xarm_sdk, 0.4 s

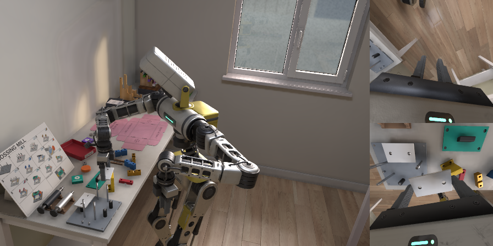R 416 -58 156, 0 0 -100, -52 -85 0, 95. L 330 370 232, 0 0 -100, 1 100 0, 28. Base. Camera 812 1211 1072, -49 -75 -44, -85 52 6
right.set_servo_cartesian([416.5, -57.6, 156.2, 179.9, 0.1, -31.4])
right.set_gripper_position(732)
left.set_servo_cartesian([330.1, 369.9, 232.4, -179.8, -0.2, 179.6])
left.set_gripper_position(213)
base.move(0.0, 0.0, 0.0)

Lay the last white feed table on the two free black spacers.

right.set_servo_cartesian([444.4, 28.8, 167.4, 180.1, -0.3, -41.8])
right.set_gripper_position(647)
left.set_servo_cartesian([329.9, 370.1, 232.1, -179.7, -0.2, 179.6])
